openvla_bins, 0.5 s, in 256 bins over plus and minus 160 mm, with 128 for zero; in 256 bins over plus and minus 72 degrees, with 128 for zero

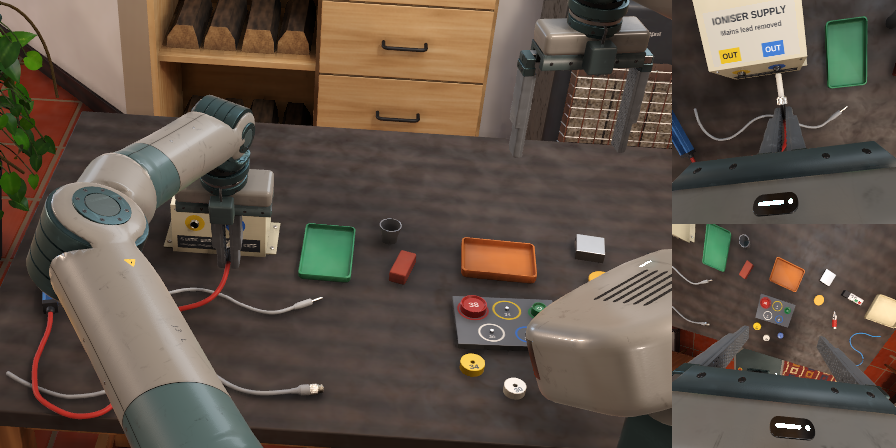R 299 -104 1337, -5 80 60, 99 -6 15, 128. L -156 48 1513, -4 66 75, 100 6 0, 7. Camera 1015, 5 -80 -60

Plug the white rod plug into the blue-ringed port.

128 128 128 128 128 128 255 128 122 136 128 128 128 1
